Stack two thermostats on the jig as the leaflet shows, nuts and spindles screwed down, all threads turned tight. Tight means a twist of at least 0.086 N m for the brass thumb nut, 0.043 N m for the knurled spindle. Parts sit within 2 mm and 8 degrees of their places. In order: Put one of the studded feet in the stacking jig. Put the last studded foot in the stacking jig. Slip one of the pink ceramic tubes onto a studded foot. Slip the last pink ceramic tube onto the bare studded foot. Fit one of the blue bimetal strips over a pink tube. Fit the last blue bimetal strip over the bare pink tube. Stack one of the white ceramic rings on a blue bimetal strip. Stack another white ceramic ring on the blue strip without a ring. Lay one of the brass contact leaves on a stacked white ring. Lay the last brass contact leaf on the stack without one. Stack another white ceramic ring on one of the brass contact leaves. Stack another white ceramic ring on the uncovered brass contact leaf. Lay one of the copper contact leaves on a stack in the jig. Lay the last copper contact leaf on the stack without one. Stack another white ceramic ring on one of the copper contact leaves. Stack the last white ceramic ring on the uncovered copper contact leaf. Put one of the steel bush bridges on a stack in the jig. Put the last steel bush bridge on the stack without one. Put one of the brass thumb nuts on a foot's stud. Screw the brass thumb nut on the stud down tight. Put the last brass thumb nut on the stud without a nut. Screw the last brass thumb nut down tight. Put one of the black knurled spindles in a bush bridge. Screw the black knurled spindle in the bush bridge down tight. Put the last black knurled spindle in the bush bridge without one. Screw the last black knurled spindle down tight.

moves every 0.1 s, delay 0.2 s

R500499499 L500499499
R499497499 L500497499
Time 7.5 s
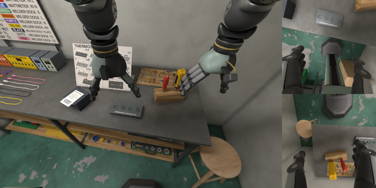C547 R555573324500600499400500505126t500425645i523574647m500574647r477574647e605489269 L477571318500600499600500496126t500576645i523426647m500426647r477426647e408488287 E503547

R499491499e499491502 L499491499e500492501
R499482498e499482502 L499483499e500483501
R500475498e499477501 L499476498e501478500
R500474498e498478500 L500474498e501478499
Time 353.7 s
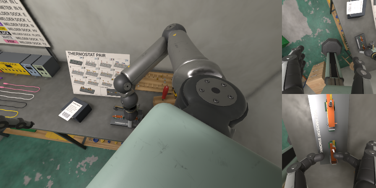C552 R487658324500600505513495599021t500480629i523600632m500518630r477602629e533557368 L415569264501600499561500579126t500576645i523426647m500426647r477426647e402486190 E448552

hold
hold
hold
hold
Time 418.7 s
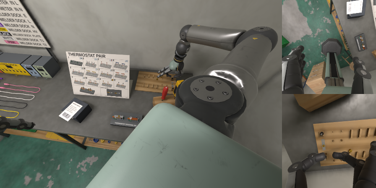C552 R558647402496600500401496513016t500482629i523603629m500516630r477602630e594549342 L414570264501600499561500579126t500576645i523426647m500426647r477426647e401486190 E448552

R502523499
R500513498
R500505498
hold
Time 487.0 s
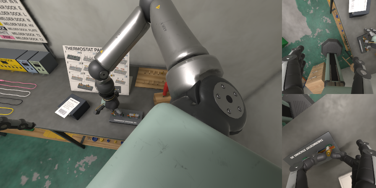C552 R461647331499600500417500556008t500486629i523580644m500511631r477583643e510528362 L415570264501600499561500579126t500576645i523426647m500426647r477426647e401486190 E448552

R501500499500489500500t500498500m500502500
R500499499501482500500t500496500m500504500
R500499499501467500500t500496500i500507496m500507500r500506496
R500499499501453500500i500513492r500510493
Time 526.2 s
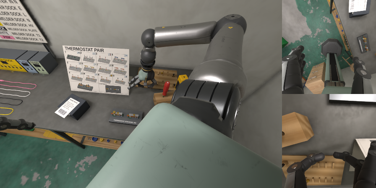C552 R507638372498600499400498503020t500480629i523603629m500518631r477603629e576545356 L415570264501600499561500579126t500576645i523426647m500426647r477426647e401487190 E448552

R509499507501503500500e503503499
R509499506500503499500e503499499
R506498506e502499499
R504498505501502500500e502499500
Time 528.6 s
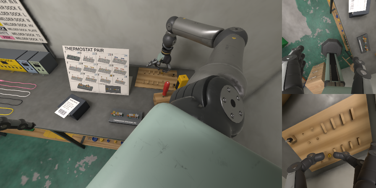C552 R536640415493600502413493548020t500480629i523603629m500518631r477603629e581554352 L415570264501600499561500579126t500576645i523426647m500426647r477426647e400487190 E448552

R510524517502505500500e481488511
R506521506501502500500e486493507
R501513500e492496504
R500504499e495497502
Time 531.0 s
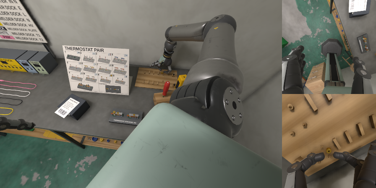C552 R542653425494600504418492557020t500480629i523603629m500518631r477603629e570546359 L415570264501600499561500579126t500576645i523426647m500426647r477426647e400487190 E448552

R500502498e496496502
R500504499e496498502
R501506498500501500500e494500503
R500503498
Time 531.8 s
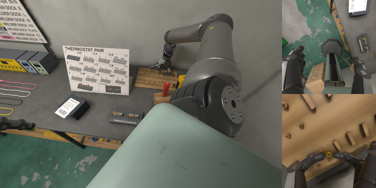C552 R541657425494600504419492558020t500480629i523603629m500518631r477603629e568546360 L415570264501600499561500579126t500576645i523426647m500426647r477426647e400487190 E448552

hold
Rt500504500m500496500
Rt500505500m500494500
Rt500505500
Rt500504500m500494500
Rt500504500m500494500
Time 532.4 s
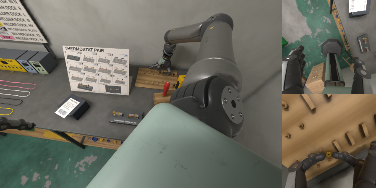C552 R541657425494600504419492558015t500483629i523603629m500515631r477603629e568546360 L415570264501600499561500579126t500576645i523426647m500426647r477426647e400487190 E448552

Rt500499499m500498499
Rt500501498i500498502m500496497r500497502
Rt500502497i500495505m500495496r500494505
Rt500504498i500494505m500494497r500494505
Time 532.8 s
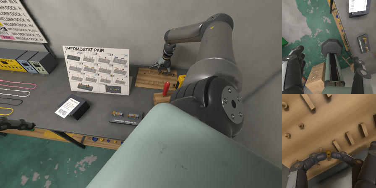C552 R541656425494600505419492558009t500485630i523603629m500511632r477603629e568546360 L415570264501600499561500579126t500576645i523426647m500426647r477426647e400487190 E448552

Ri500493505r500494505
Ri500494505r500494505
Ri500493505r500493505
Ri500493504m500493497r500493504
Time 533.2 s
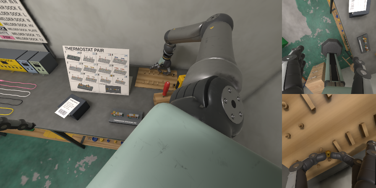C552 R541657425494600504419492558009t500485629i523596634m500511631r477596634e568546360 L415570264501600499561500579126t500576645i523426647m500426647r477426647e400487190 E448552

R500497499i500494504r500493504
R500494499i500493504r500493504
R500486498t500505498i500493504r500493504
R501476497500499500500i500495503r500493504
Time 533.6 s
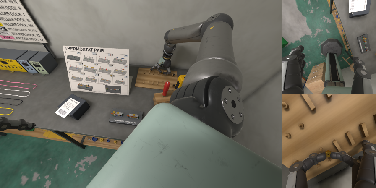C552 R541656425494600504419492558008t500485629i523588640m500510631r477588640e568546360 L415570264501600499561500579126t500576645i523426647m500426647r477426647e400487190 E448552

R497466493500494500500i500496502r500494503
R491459487500487500500
R483460478500477500500
R475470467500465499500
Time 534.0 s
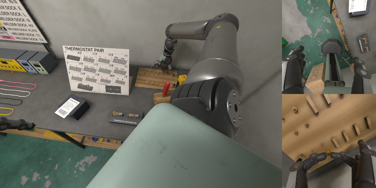C552 R541647424493600504417492555008t500485629i523582644m500511631r477580644e572545357 L415570264501600499561500579126t500576645i523426647m500426647r477426647e400487190 E448552

R473480464500461499500i500498500m500493496
R480490472500470499500
R487497479499479499500
R490499482499482499500
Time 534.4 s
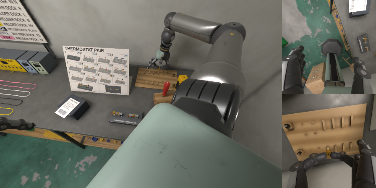C552 R531634413492600502401492512008t500485629i523579645m500511631r477578645e579551354 L415570264501600499561500579126t500576645i523426647m500426647r477426647e400487190 E448552

R489499482500482500500
R487499480500481500500
R481498472500471500500e497492502
R475497463500460500500e494464502 Le500500502
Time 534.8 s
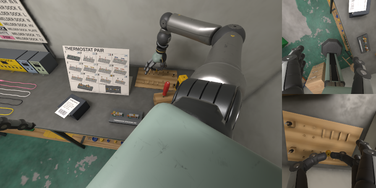C552 R525634406493600499402493482008t500485629i523578644m500511631r477578645e579553354 L415570264501600499561500579126t500576645i523426647m500426647r477426647e400487190 E448552

R471498457501455500500e485439503
R472497452501450500500e480436502
R474498449500451500500
R473499451499452500500
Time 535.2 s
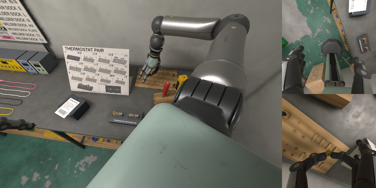C552 R515634392495600497424494435008t500485629i523578644m500511631r477578645e576539354 L415570264501600499561500579126t500576645i523426647m500426647r477426647e400487189 E448552

R474499452500452500500
R475499452500453500500
R476499451500453500500
R477499451500453501500
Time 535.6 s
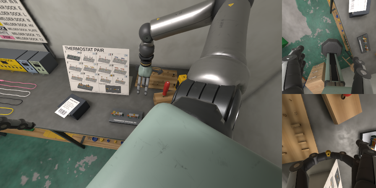C552 R504633371500600494487494401008t500485629i523578644m500511631r477578645e567525356 L415570264501600499561500579126t500576645i523426647m500426647r477426647e400487190 E448552

R478499450500453501500e463484504
R479499450500453500500e458486504
R481499451500454500500e454486502
R483500453500457501500
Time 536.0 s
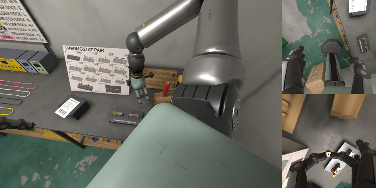C552 R494633350503600495555494417008t500485629i523578644m500511631r477578645e551516358 L415570264501600499561500579126t500576645i523426647m500426647r477426647e401487190 E448552

R486506458500463501500
R490514468500472500500e459507503
R494519480500482500500e472520508
R498520492499493501500e487522508
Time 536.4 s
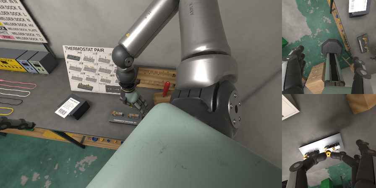C552 R487635331505600499594494466008t500485629i523578644m500511631r477578645e531511358 L415570264501600499561500579126t500576645i523426647m500426647r477426647e401487190 E448552

R500513498e496513505
R501505500500500501500e498506502
Re498502500
hold
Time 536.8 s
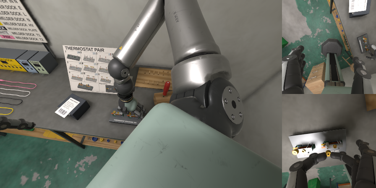C552 R485642325505600499598494483008t500485629i523578644m500511631r477578645e522518361 L415570264501600499561500579126t500576645i523426647m500426647r477426647e401487190 E448552

R500499499
hold
hold
hold
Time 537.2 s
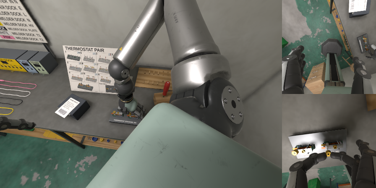C552 R485643326505600499598495483008t500485629i523578644m500511631r477578645e522518361 L415570264501600499561500579126t500576645i523426647m500426647r477426647e401487190 E448552

hold
R501500500
hold
hold
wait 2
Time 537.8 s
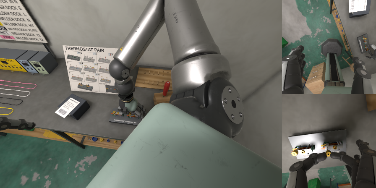C552 R486643326505600499598495483008t500485629i523578644m500511631r477578645e522519361 L415570264501600499561500579126t500576645i523426647m500426647r477426647e401487190 E448552

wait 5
R500500500
R500500501501500501500
R500500502
R500501501
R500503500
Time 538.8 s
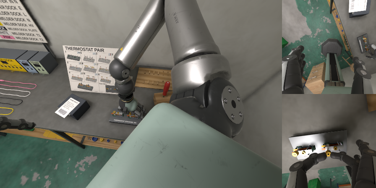C552 R485643327504600500598496483008t500485629i523578644m500511631r477578645e523519361 L415570264501600499561500579126t500576645i523426647m500426647r477426647e401487190 E448552

R501505499
R501505499
R500505499
R500504499
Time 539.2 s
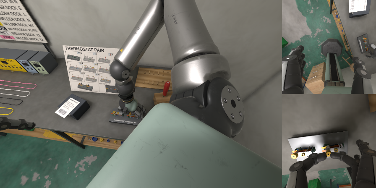C552 R485645327504600500598496483008t500485629i523578644m500511631r477578645e522520362 L415570264501600499561500579126t500576645i523426647m500426647r477426647e401487190 E448552

R501499499
hold
hold
hold
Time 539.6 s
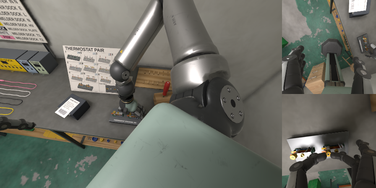C552 R485646327504600500598496483008t500485629i523578644m500511631r477578645e522521362 L415570264501600499561500579126t500576645i523426647m500426647r477426647e401487190 E448552

hold
hold
R500499499501500502500
R500499499501500504500
hold
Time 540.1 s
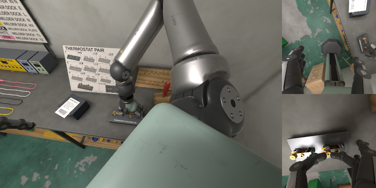C552 R485646327504600500598496483008t500485629i523578644m500511631r477578645e522521362 L415570264501600499561500579126t500576645i523426647m500426647r477426647e401487190 E448552

R500499500500500502500
hold
hold
hold
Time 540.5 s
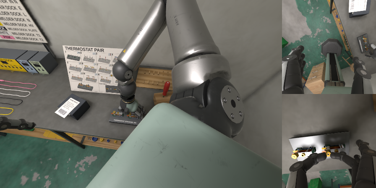C552 R485646327500600500599500483008t500485630i523578644m500510631r477578645e525521362 L415570264501600499561500579126t500576645i523426647m500426647r477426647e401487190 E448552

hold
hold
hold
hold
R500500499500506500500t500507495i500502499m500489494r500502499
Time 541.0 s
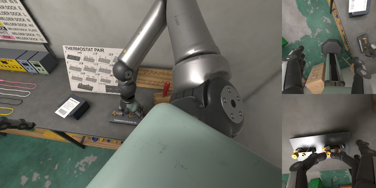C552 R485646327500600500599500483008t500485630i523578644m500510631r477578645e525521362 L415570264501600499561500579126t500576645i523426647m500426647r477426647e401487190 E448552

R500500499500513500500t500511493m500484490r500503499
R500499499500522500500i500501500m500483490r500501499
R500499499500530500500t500512492i500499501r500499500
R500500499500538500500
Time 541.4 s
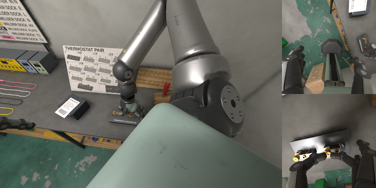C552 R485646327500600500595500469008t500485630i523580644m500510631r477580644e525521363 L415570264501600499561500579126t500576645i523426647m500426647r477426647e401487190 E448552

R500500499500543500500
R500499499500546501500r500499500
R499500499499547501500
R499500499499547501500e503506502
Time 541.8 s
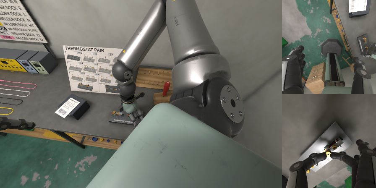C552 R485646327500600501562500421007t500485630i523578645m500510631r477578645e524522363 L415570264501600499561500579126t500576645i523426647m500426647r477426647e401487190 E448552

R500499499500548500500
R500500499500548500500
R500500499500547500500
R500500499499547501500e504506502
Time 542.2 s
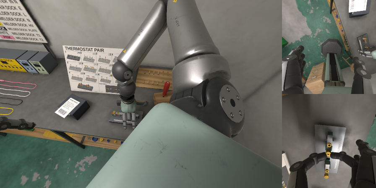C552 R485646327500600500494500400007t500485630i523578645m500510631r477577645e525523363 L415570264501600499561500579126t500576645i523426647m500426647r477426647e401487190 E448552

R500500500499547501500
R501500500500548501500
R501500500500545500500
R501500499500531500500
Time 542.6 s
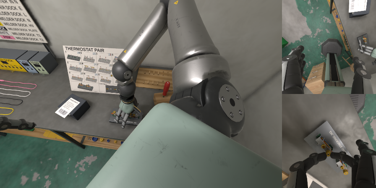C552 R484646327500600500430500428007t500485630i523578645m500510631r477577645e527525364 L415570264501600499561500579126t500576645i523426647m500426647r477426647e401487190 E448552

R500500499500517500500
hold
hold
hold
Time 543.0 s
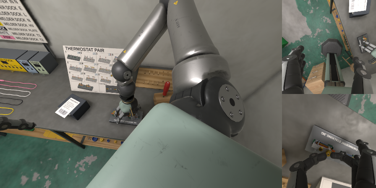C552 R484646327500600501408500462007t500485630i523578645m500510631r477577645e527525364 L415570264501600499561500579126t500576645i523426647m500426647r477426647e401487190 E448552

R501501499t500506496m500491495
R501502499t500501500m500499500
R501502499500498500500t500499500m500501500
R501502500500496500500e501505501
R501502500500490500500t500498500m500501500
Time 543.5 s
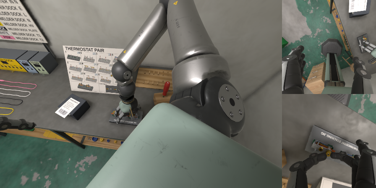C552 R484646327500600501408500461008t500485629i523578645m500511631r477577645e526526364 L415570264501600499561500579126t500576645i523426647m500426647r477426647e401487190 E448552

R501501499500482500500i500502499m500502501r500502499
R501501499500467500500t500494500i500504498m500507501r500505498
R501500498501454500500t500493500i500513493m500508501r500514493
R501499498501449500500t500496500i500514492m500507500r500515492
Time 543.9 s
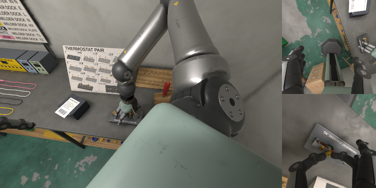C552 R484647327500600500418500442011t500484629i523579644m500512630r477578644e527526364 L415570264501600499561500579126t500576645i523426647m500426647r477426647e401487190 E448552

R501499498501448499500t500500499i500513491m500502500r500513491e497498500
R500499499501447499500t500502500i500512491m500499500r500511492
R500499499501447500500i500509493r500509493
R500499499500446500500
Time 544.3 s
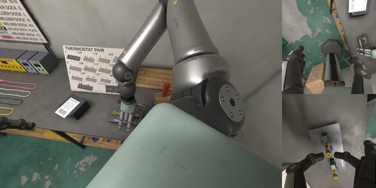C552 R485647327500600500480500402022t500479629i523594636m500519631r477594635e526525364 L415570264501600499561500579126t500576645i523426647m500426647r477426647e401487190 E448552

R501499499501448499500i500503498
R501500500501447499500
R501500499501448500500r500501499e499499499
R500499499500447500500
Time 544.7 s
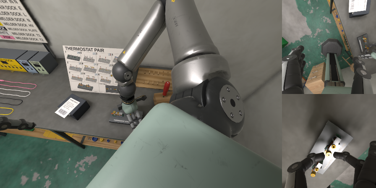C552 R485647327500600501557500418020t500481629i523602629m500518631r477602630e524523363 L415570264501600499561500579126t500576645i523426647m500426647r477426647e401487190 E448552

R501499499500448499500
R500499500501448500500
R500499499501447500500e497498499
R500499499501447500500
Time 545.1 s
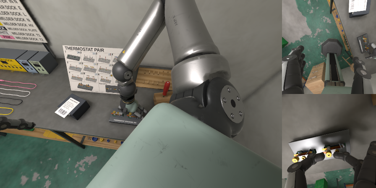C552 R485647327500600500598500482020t500481629i523603629m500518631r477602629e523521362 L415570264501600499561500579126t500576645i523426647m500426647r477426647e401487190 E448552

R501499499501447500500
R501499500501448500500
R500499500501448499500
R500499499501447499500
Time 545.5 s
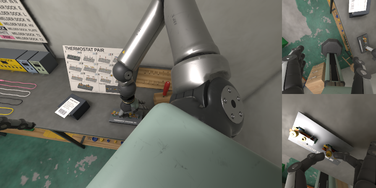C552 R485647327500600500581500558019t500481629i523602629m500518631r477602629e523520362 L415570264501600499561500579126t500576645i523426647m500426647r477426647e401487190 E448552

R500500499500448500500e498499499
R500500499500447500500
R500499499501450500500
R500499499501465500500
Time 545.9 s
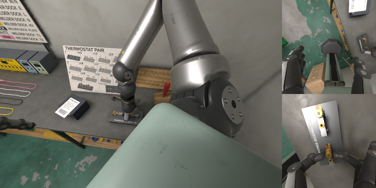C552 R485647328500600500516500599019t500481629i523602629m500518631r477602629e521518361 L415570264501600499561500579126t500576645i523426647m500426647r477426647e401487190 E448552

R500499499500482499500
R501499499500494500500
hold
R501499499500500500500
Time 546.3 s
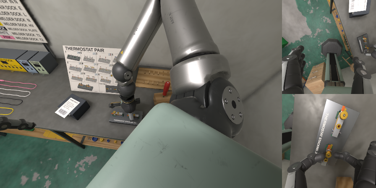C552 R484647328500600500472500596019t500481629i523602629m500518631r477602629e519517360 L415570264501600499561500579126t500576645i523426647m500426647r477426647e401487190 E448552

hold
hold
R500500499500501500500t500502500m500498500
R500500499500502500500t500505500m500495500
R501499499500505500500m500495500
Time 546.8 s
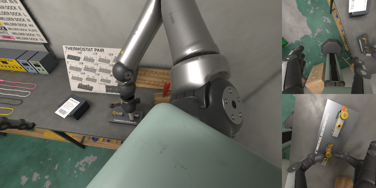C552 R485647327500600500472500596019t500481629i523602629m500518631r477602629e520517360 L415570264501600499561500579126t500576645i523426647m500426647r477426647e401487190 E448552

R501499499500511500500t500504500m500494500
R501499499500528500500t500504500m500494500e503505502
R501499499500545500500t500500499m500496498
R501500499500552501500t500504496i500497502m500491494r500495504
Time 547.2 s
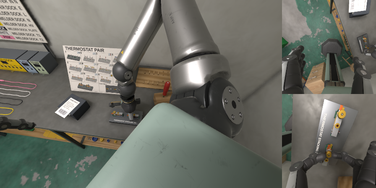C552 R485647328500600500480500598011t500485629i523602629m500513631r477602629e520517360 L415570264501600499561500579126t500576645i523426647m500426647r477426647e401487190 E448552

R501500499499553501500t500508493i500494505m500486490r500494505
R501500498499553501500t500506496i500494505m500490494r500494505
R500500498500553500500t500508496i500494505m500488493r500494505
R500499498500554500500i500494505r500494505
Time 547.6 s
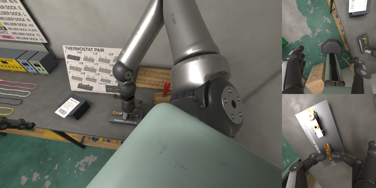C552 R485647327500600500551500586009t500485629i523599632m500511630r477599632e522519361 L415570264501600499561500579126t500576645i523426647m500426647r477426647e401487190 E448552

R500499499499554500500t500509495i500494504m500487492r500493505
R500500499499553501500e505507503
R500500499500553501500t500509495m500485491r500496502
R500500499500554500500t500510494i500495503m500484490r500496503
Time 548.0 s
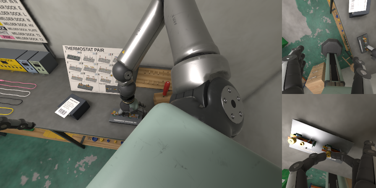C552 R485647327500600500598500522009t500485629i523592638m500512631r477592638e523520362 L415570264501600499561500579126t500576645i523426647m500426647r477426647e401487190 E448552

R500500499500553500500i500494504r500495503
R500500498500554501500
R500500499499554501500i500496502m500483489r500499500e504507502
R500500499499553500500i500498501r500498501
